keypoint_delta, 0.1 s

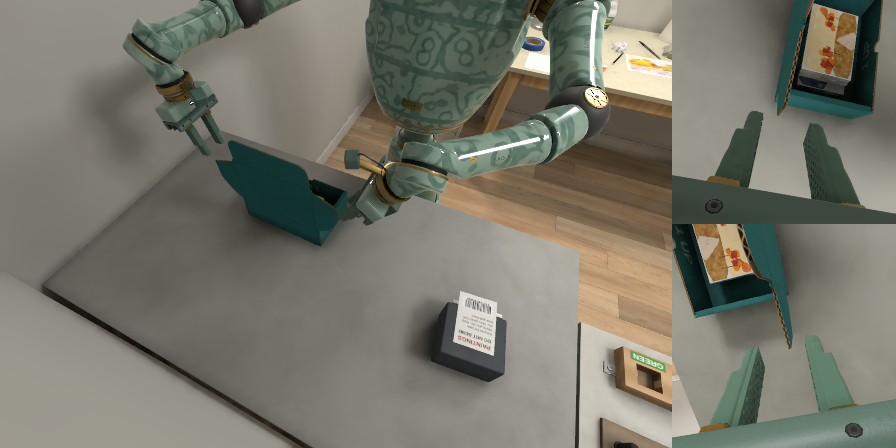R -282 469 576, 20 98 -5, -47 5 -88, 34. L 28 499 414, -50 81 30, 47 -3 88, 34. Base. Camera 707, 0 80 60, 100 0 0

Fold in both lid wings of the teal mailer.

R500500499501501500500500500 L500500499500501500500501500
